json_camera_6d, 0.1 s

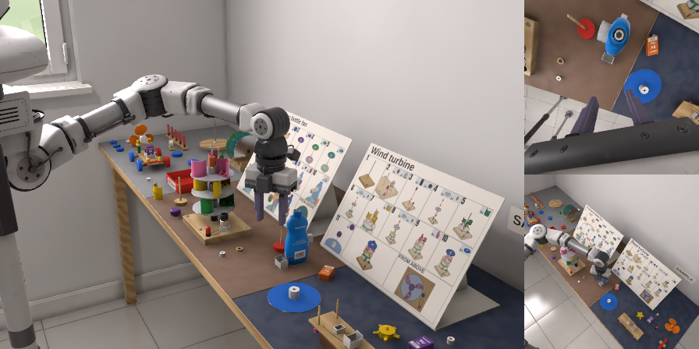R 21 99 1280, 1 94 34, 89 15 -43, 46. Base. Camera 698, 0 -94 -35
{"arm": {"position": [0.021, 0.099, 1.280], "rotation": [0.451, -0.303, 0.840, 0.893, 0.147, -0.426], "gripper": 0.046}, "base": [0.000, 0.000, 0.000]}

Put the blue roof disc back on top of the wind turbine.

{"arm": {"position": [0.043, 0.144, 1.252], "rotation": [0.426, -0.312, 0.849, 0.905, 0.141, -0.403], "gripper": 0.043}, "base": [0.000, 0.000, 0.000]}
